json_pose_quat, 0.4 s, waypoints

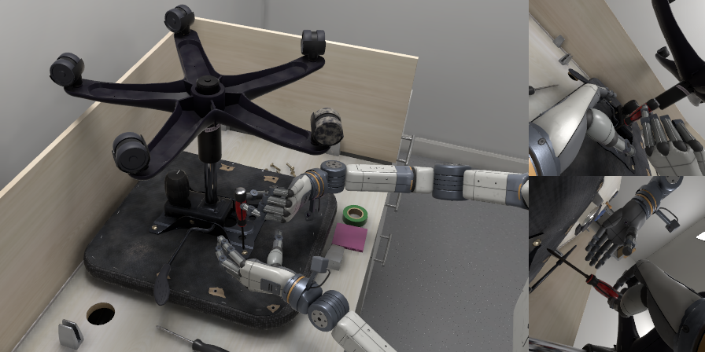R 648 -86 216, 92 36 16, -37 93 4, 7, tips 15 31 124, 15 61 125, 7 45 63, -11 43 56, -22 42 51. L 621 -37 165, 53 -85 0, -85 -53 -1, 96, tips 15 12 123, 21 -106 124, 4 -107 125, -13 -107 122, -28 -104 103. Camera 344 779 1033, 23 -74 -63, -95 -32 3
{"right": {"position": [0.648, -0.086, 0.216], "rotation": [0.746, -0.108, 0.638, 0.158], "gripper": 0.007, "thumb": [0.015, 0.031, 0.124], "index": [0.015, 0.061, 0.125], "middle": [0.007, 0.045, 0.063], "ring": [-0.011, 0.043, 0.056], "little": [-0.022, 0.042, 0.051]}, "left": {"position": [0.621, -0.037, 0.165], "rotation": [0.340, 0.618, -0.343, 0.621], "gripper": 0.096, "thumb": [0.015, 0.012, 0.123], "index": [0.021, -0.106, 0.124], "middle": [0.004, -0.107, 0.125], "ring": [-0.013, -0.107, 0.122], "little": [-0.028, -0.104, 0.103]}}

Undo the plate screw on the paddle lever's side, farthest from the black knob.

{"right": {"position": [0.647, -0.088, 0.213], "gripper": 0.000, "thumb": [0.017, 0.048, 0.118], "index": [0.018, 0.045, 0.118]}, "left": {"thumb": [0.015, 0.013, 0.123], "index": [0.020, -0.106, 0.124], "ring": [-0.013, -0.107, 0.121], "little": [-0.028, -0.104, 0.102]}}
